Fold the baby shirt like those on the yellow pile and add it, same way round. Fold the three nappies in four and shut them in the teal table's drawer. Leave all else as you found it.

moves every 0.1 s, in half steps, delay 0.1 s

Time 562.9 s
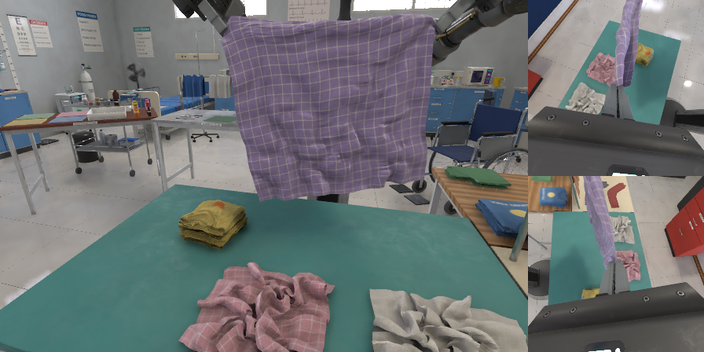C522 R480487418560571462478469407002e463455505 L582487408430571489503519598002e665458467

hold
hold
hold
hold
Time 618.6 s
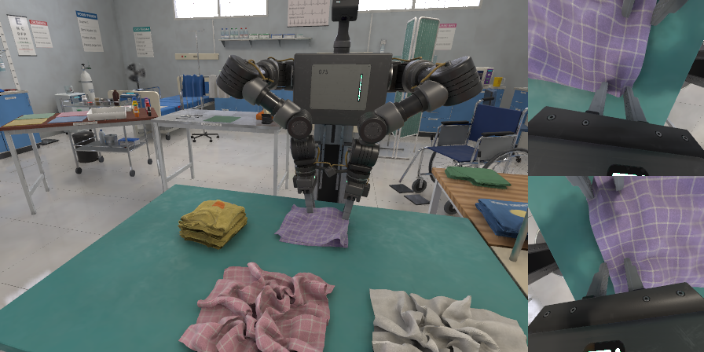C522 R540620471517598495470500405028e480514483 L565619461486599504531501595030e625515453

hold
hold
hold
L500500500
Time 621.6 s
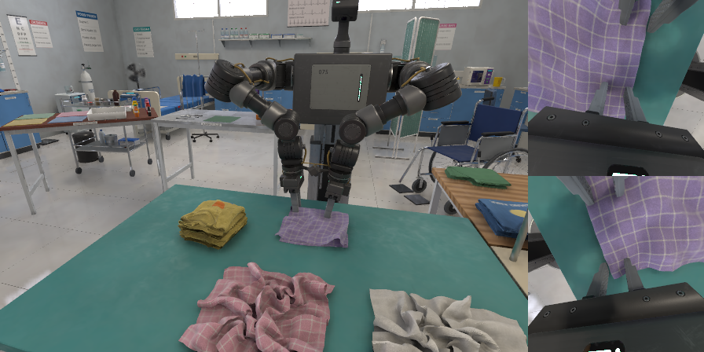C522 R528621476513599496470501405028e470516487 L552621467484599504530501595030e614518455

R500504500500500500503
R500498498 L502498500
R500490498500500500505 L505488497
R497480495 L508478492
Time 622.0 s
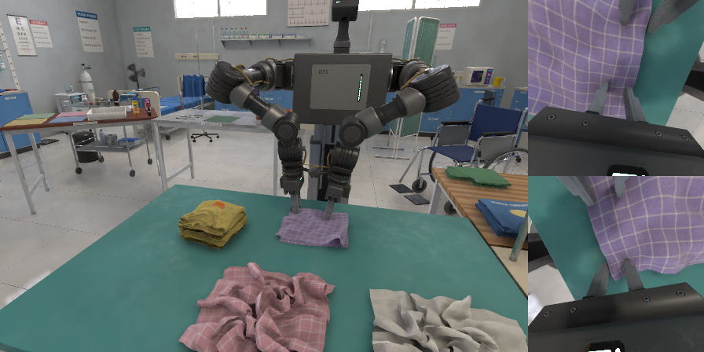C522 R528622476513599496470501405031e470517487 L552622467484599505530501595030e614519455

R496472493 L510470489
R496468491 L511466487
R494466493500500500505 L511466485
R494468491 L512468482
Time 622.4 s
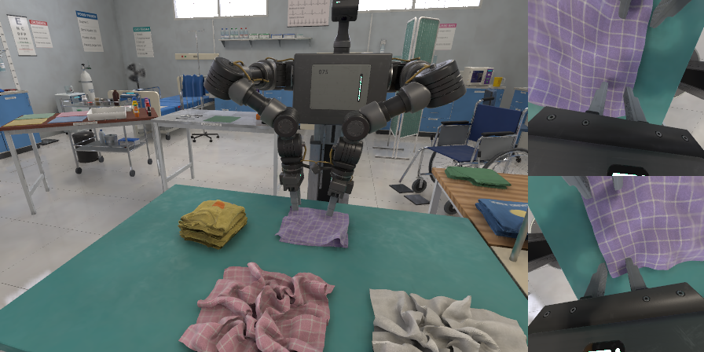C522 R528618475513599496470500405033e469514488 L554617465484599504530501595030e617516455

R494472491 L512472482
R496480491 L509480485
L504490493
hold
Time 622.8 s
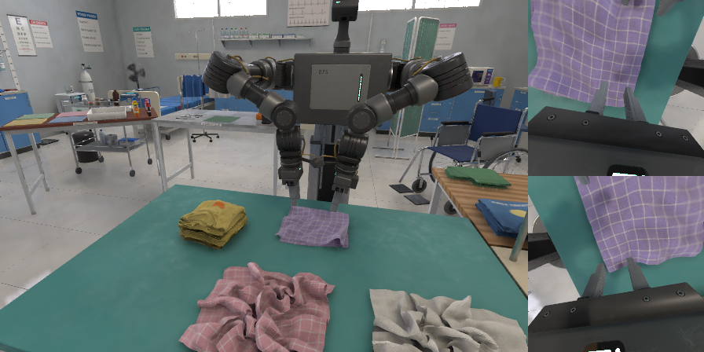C522 R526612473513599496470500405038e467510489 L556612462484599504530501595030e620511454

hold
R500500500500500500503 L500500498
R497498497 L502498491
R496494493500500500507 L504498483e504492499
R493494487 L503498472e506492499
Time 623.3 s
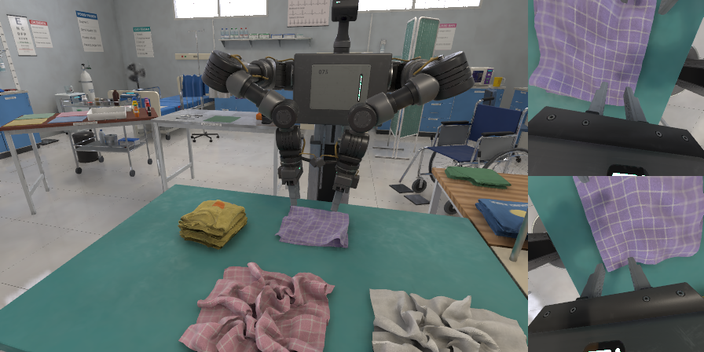C522 R526612473513599496470500405041e467509489 L556612461484599505530501595030e620511454

R492494485500500500505 L501498463e504494499
R489498482 L501500454
R489496480500500500506 L497500447
R489496480 L495500441
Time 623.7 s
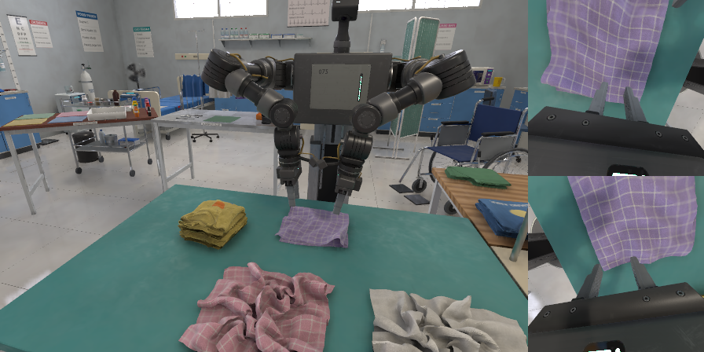C522 R525611470513599496470500405050e467508489 L556611455484599505530501595030e620510454

R489496480500500500506 L492500438
R489498480 L492500438
R489498480500500500504 L493500440
R491498480 L494500444
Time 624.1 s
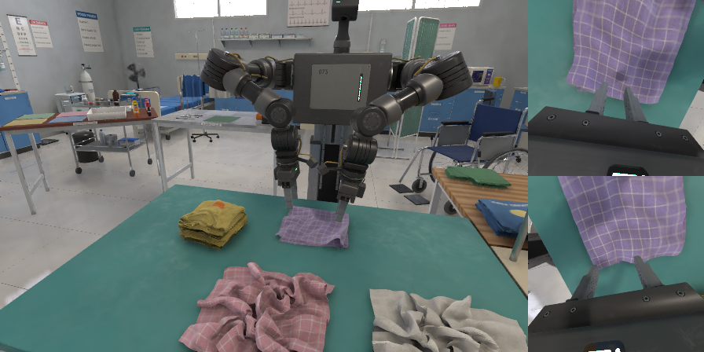C522 R523610467513599496470501405062e466508490 L555611443484599505530500595030e618511454

R492498484500500500503e504492499 L493498450e477500506
R495498487 L494498460
R496498491 L494498469
R496500493 L496504478
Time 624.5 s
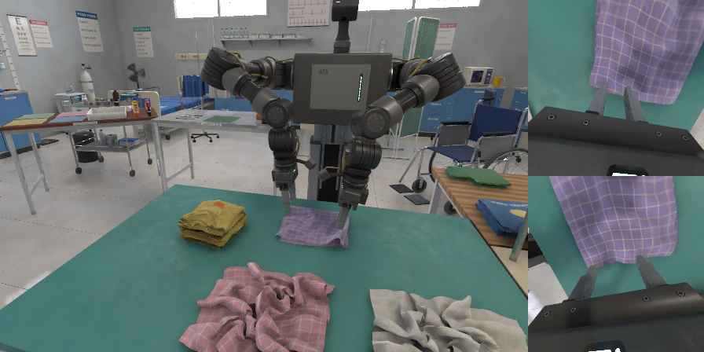C522 R521610463513599497470501405069e466507490 L554611434484599505530500595030e614512455

R497500495500500500503 L495508487
R499502494 L496516491
R499500496 L496524493
R499500496 L497530495
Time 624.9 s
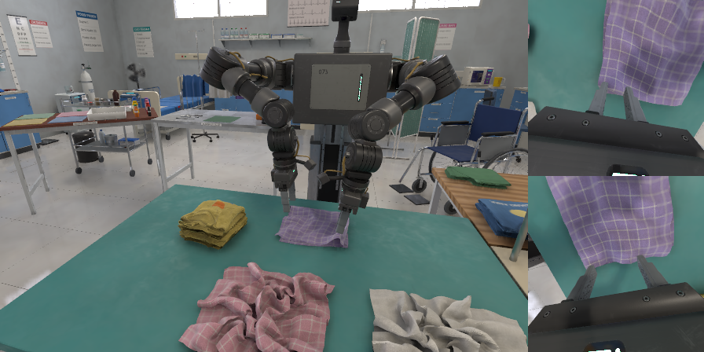C522 R520610462513599496470501405072e466507490 L553613431484599505530500595030e612514456

R499500496500500500503 L495534497
R499500496 L495532497
R500500498 L495530497
R500500498 L497524497
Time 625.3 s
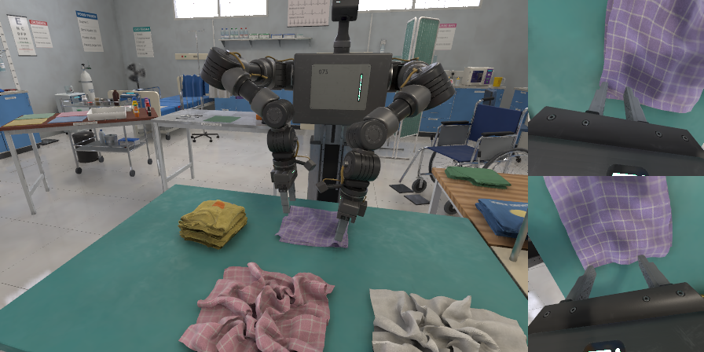C522 R520610461514599497470501405075e466507490 L552619430484599505530500595030e610519457

R499500496 L498516499
L502506500
R500498498500500500503 L506494500500500502500
R500498498 L512482499501500504500
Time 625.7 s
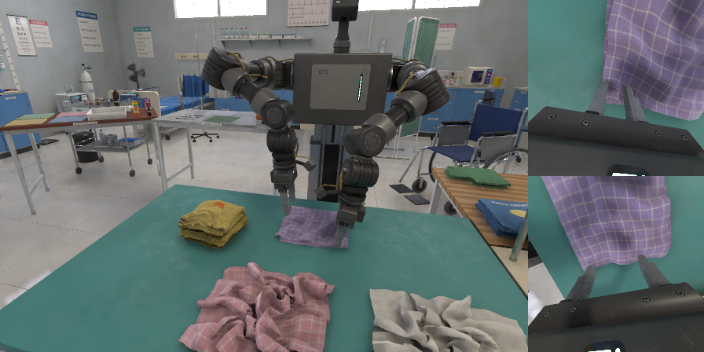C522 R520610461514599497470501405075e466507489 L552622429484599505530500595030e608522457

R500498498498500500504 L516472500
R500500498 L521464501501500506500
L521460503501500506500
L523458502501500506500
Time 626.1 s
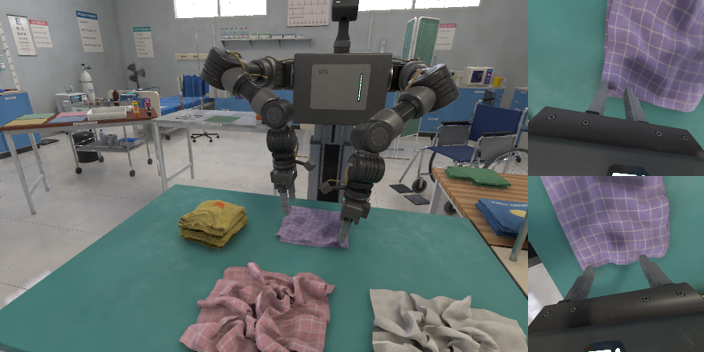C522 R520610460513599496470500405079e466507490 L554618429482598505530501595030e614518455

L521462503501500506500
R500500500 L519466501e535470493
L515476502501500504500e522476498
L509486502
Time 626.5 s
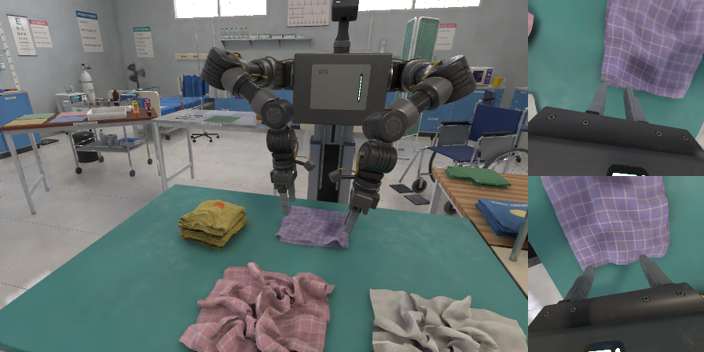C522 R520610460513599496470500405079e466507490 L559611430478597506530501595030e622513454

hold
hold
hold
R504510499501498506500
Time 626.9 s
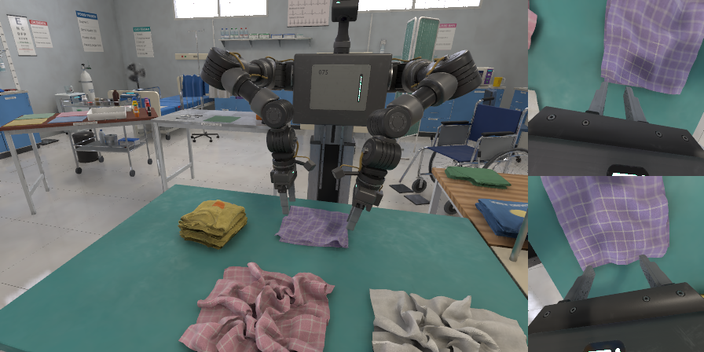C522 R520610460513599496470500405079e466507490 L560609430477597506530501595030e624511453

R508522498502496510500
R514532497503494514500
R514534497503494512500
R510532498502496510500
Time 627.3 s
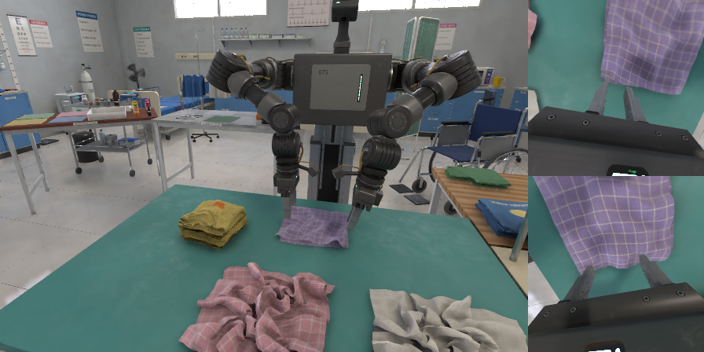C522 R521614460507600498472500404079e471509487 L560609430477597506530501595030e624511453

R504530499
R502526500501500504500
R504524499
R504518499
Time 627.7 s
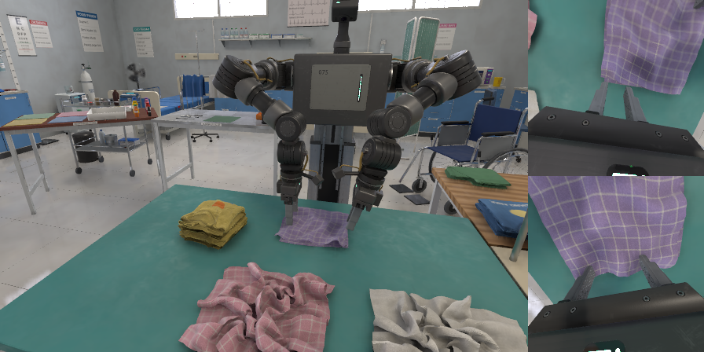C522 R522620459504600499473500404079e476513484 L560609430477597506530501595030e624511453

R502512500
R500506500
hold
hold
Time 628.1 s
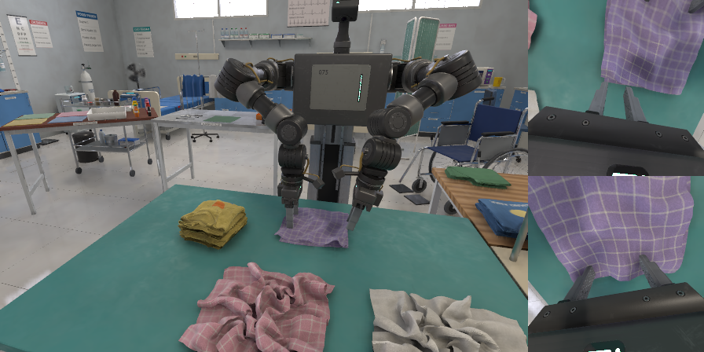C522 R523622459503600499473500404079e478515484 L560609430477597506530501595030e624511453

hold
hold
R500502500
hold
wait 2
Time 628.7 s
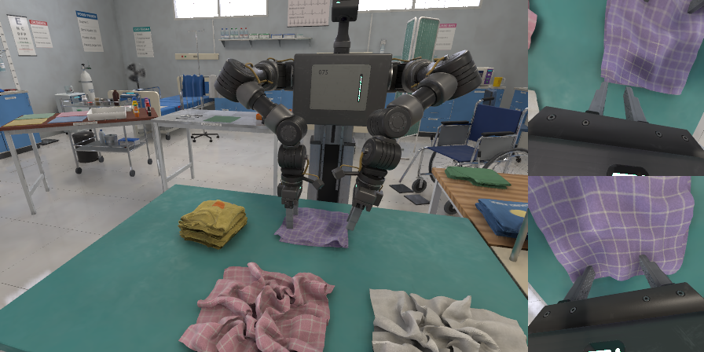C522 R523622459504600499473500404079e478515484 L560609430477597506530501595030e624511453

hold
R500502502
R500502506
R500500515
R498500523
R496500532
R496502540
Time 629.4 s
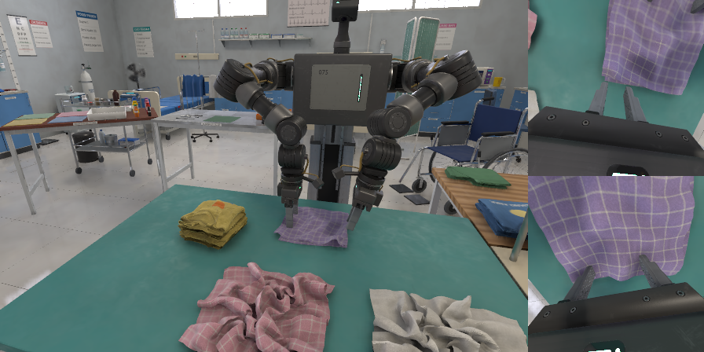C522 R523622461503600499473500404079e477516484 L560609430477597506530501595030e624511453

R495502545
R494502547
R491502546
R487502547
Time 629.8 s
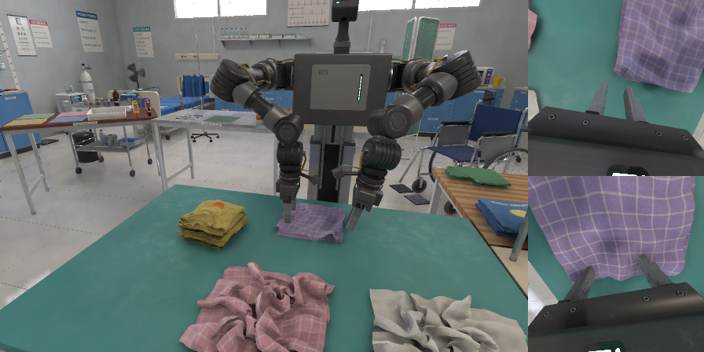C522 R522623469504600499473500404079e473516486 L560609430477597506530501595030e624511453

R483502546
R479502547
R476502550
R474502550
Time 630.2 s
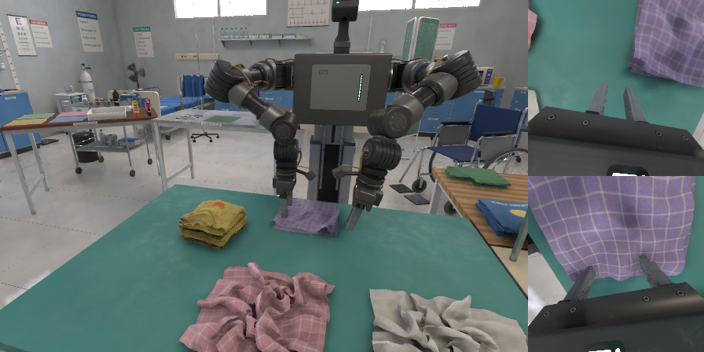C522 R519623477504600499473500404079e468516488 L560609430477597506530501595030e624511453

R475502546
R478502537
R484502527
R489502515
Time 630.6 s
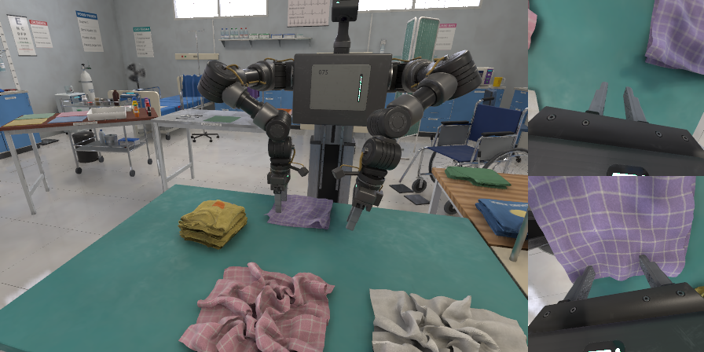C522 R515623486504600499473500404079e463517491 L560609430477597506530501595030e624511453

hold
hold
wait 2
R494502501
R486502503
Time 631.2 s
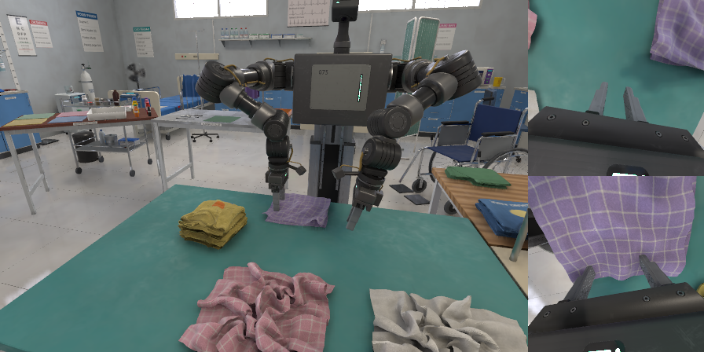C522 R513623488504600499473500404079e461517492 L560609430477597506530501595030e624511453

R477502508
R470502510500502502500
R466502513
R462502512
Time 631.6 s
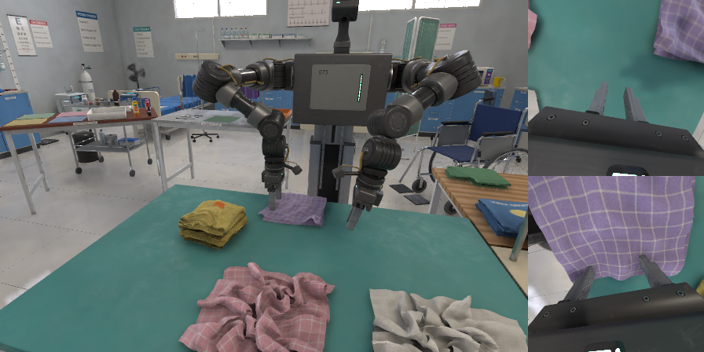C522 R509623490503600500473501404079e458517494 L560609430477597506530501595030e624511453

R462502512498502500500
R460502512
R458502513
R456502513500502500500
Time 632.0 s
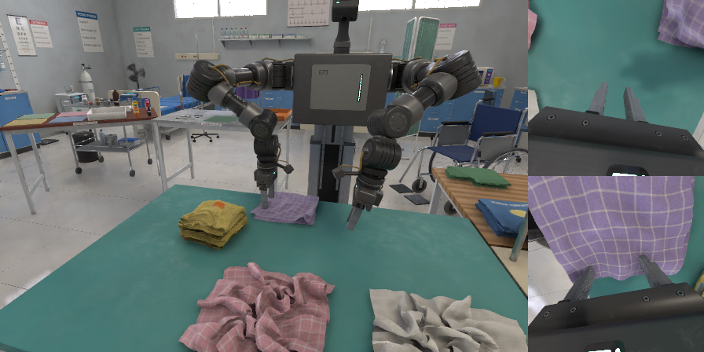C522 R502623492503600499472500404079e452517499 L560609430477597506530501595030e624511454

R452504514
R449504517
R445502518
R441502519500502500500
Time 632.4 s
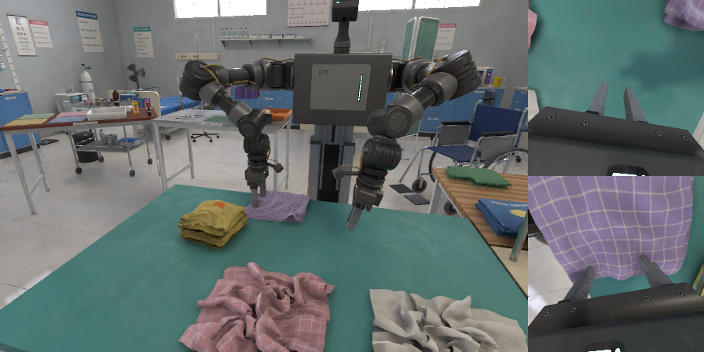C522 R494623495504600499471500404079e444517505 L560609430477597506530501595030e624511453

R440504517
R439504518
R441504519499502502500
R441504519
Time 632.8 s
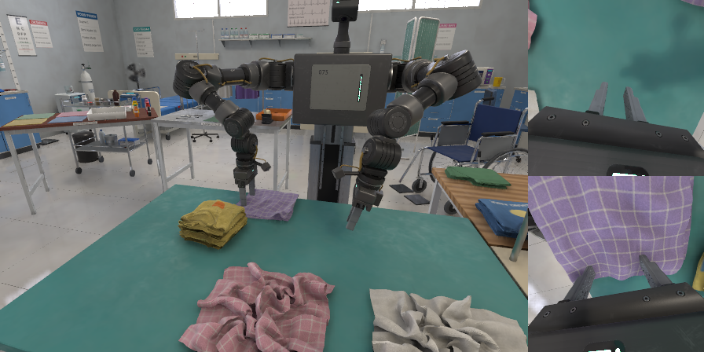C522 R483623499504600499470501405079e435517515 L560609430477597506530501595030e624511453

R446502516
R448504515
R454504512500502500500
R459504510
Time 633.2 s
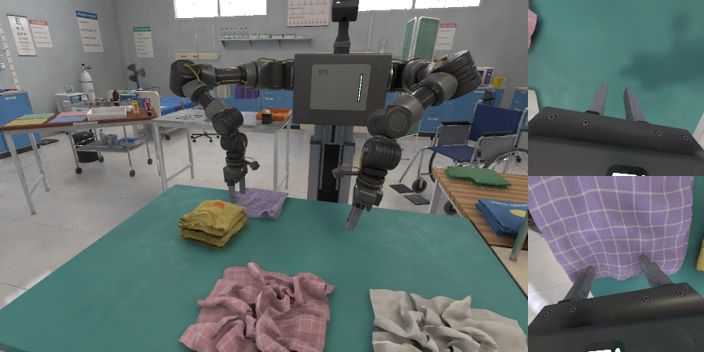C522 R474623502503600499469500405079e429516525 L560609430477597506530501595030e624511454

R467502508
R475502506
hold
hold
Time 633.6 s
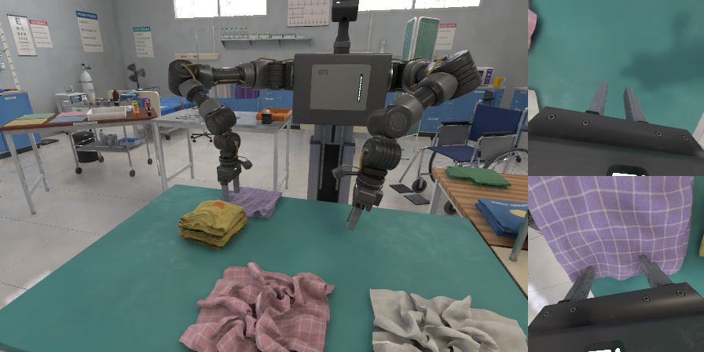C522 R469623503504600499468500405079e426516531 L560609430477597506530501595030e624511453

hold
R498494500 L504496499
R498484500 L506492500
R498470500500500498500e488498526 L513486503498502500500
R500460498499500496500e486498533 L516482504496504501500
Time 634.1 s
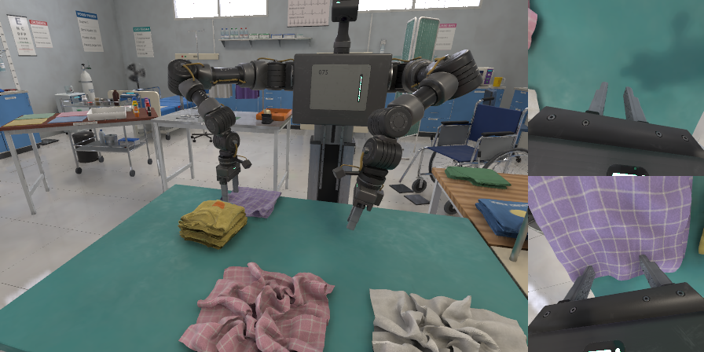C522 R468622504503600499468500405079e425516532 L560608430477597506530501595030e624510453

R502456500499500496500e487494530 L520478505494504500500
R503456497497500497500 L522476505494504500503
R506458492497498497500 L526476506494504500500
R513460484497496495493 L526474506494504501500
